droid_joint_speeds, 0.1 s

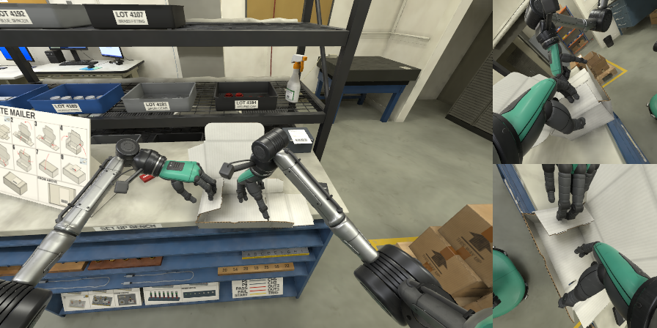R joints 36 17 -32 104 31 -106 14, 454 -85 272, -32 -15 -94, 85 40 -35, 96, tips 15 -12 123, 24 106 124, 6 106 125, -10 40 66, -22 39 60. L joints 44 23 -30 76 92 -86 -71, 496 61 284, -5 -34 -94, 12 93 -35, 41, tips 15 -19 125, 24 -74 125, 7 -75 125, -10 -40 66, -21 -39 59. Torso joints 322. Base. Head -8 36. Camera 110 -12 710, 77 -11 -63, -14 -99 1

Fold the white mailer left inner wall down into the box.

[-0.20, -0.02, -0.06, -0.09, -0.24, 0.23, 0.29, 0.00, 0.000, 0.000, 0.000, 0.000, 0.000, 0.000, 0.000, 0.000, 0.000, 0.000, 0.000, 0.000, 0.000, 0.000, 0.000, 0.00, 0.00, 0.00, 0.00, 0.00, 0.00, 0.00, 0.57, 0.000, 0.000, 0.000, 0.000, 0.000, 0.000, 0.000, 0.000, 0.000, 0.000, 0.000, 0.000, 0.000, 0.000, 0.000, 0.000, 0.000, 0.000, 0.00, 0.00, 0.00]
